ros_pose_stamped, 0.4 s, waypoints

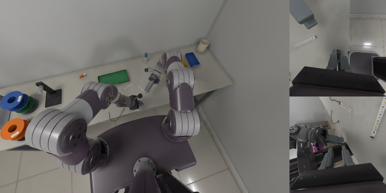R 395 -156 108, -57 70 -43, 33 -29 -90, 28. L 330 -87 46, 11 -55 -83, -98 7 -18, 11. Camera 2 -19 849, 42 -13 -90, -29 -96 0
right_pose: {position: {x: 0.3951, y: -0.1562, z: 0.1078}, orientation: {x: -0.787, y: -0.311, z: 0.160, w: 0.508}}
right_gripper: {position: 0.0280}
left_pose: {position: {x: 0.3296, y: -0.0865, z: 0.0462}, orientation: {x: 0.632, y: -0.717, z: 0.254, w: 0.150}}
left_gripper: {position: 0.0110}

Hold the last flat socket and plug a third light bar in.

right_pose: {position: {x: 0.3950, y: -0.1563, z: 0.1073}, orientation: {x: -0.847, y: 0.019, z: 0.348, w: 0.402}}
left_pose: {position: {x: 0.3264, y: -0.0776, z: 0.0510}, orientation: {x: 0.401, y: -0.861, z: 0.310, w: 0.045}}
left_gripper: {position: 0.0000}
